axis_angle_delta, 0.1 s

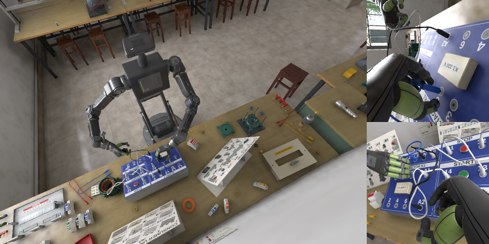R 409 -320 937, 1 87 -50, 100 1 4, 12, tips 17 28 106, 17 66 107, 6 43 74, -10 40 66, -21 39 60. L 586 -150 919, 55 -42 -72, 58 81 -3, 26, tips 15 -26 125, 21 -67 125, 4 -67 125, -13 -67 122, -27 -70 109. Base. Camera 989 -145 2018, -47 20 -86, 45 89 -4

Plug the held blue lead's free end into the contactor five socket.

right position: 0.0 0.0 0.0; rotation: -0.60 -0.79 -0.09 0.1; gripper: 1.2; thumb: 0.0 -0.1 0.0; index: 0.0 0.0 0.0; middle: 0.0 0.0 0.0; ring: 0.0 0.1 0.0; little: 0.0 0.0 0.0
left position: -0.6 -0.2 0.1; rotation: 0.02 -1.00 0.00 8.1; gripper: 2.5; thumb: 0.0 0.0 0.0; index: 0.0 0.0 0.0; middle: 0.0 0.0 0.0; ring: 0.0 0.0 0.0; little: 0.0 0.0 0.0
base: 0.0 0.0 0.0
